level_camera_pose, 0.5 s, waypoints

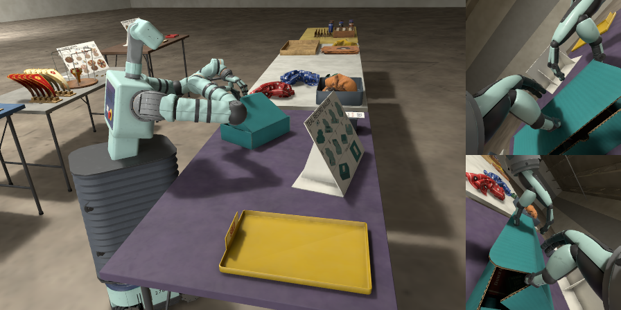R -39 518 1661, 36 91 19, 82 -40 41, 58, tips 13 4 104, 18 74 105, 3 74 105. L 2 509 1745, 30 90 -30, -64 43 64, 56, tips 13 -5 104, 18 -74 105, 4 -74 105. Base. Camera 698, -3 43 90, 100 6 0
R490630665536591519582460541058t500500500i500500500m500500500 L501627686530590470436543564056t500500500i500500500m500500500 B500500500

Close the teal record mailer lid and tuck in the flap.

R490629665536592519582460541044t498503501 L502632685537585463440552560059t499502500m500501500
